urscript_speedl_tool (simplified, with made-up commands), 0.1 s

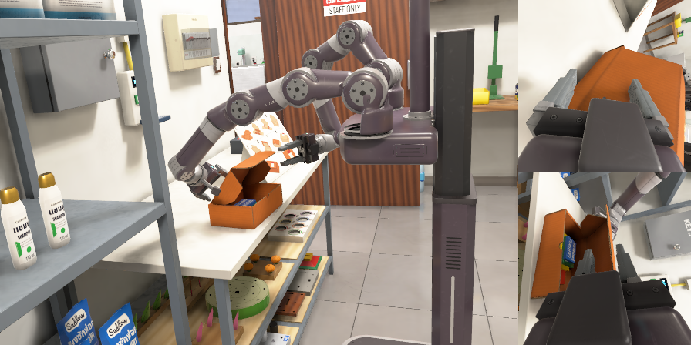R 49 368 1515, -85 8 -52, -10 -99 1, 39. L -179 449 1499, 35 53 77, 77 -63 8, 92. Base. Camera 1339, -2 27 96, 100 9 0

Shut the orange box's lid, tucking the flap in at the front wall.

right: speedl(in_tool([0.029, 0.087, 0.002, 0.75, -0.38, 1.11]), a=5)
right: rq_move(148)
left: speedl(in_tool([0.000, 0.000, 0.000, 0.00, 0.00, 0.00]), a=5)
left: rq_move(5)
set_base([0.000, 0.000, 0.00])
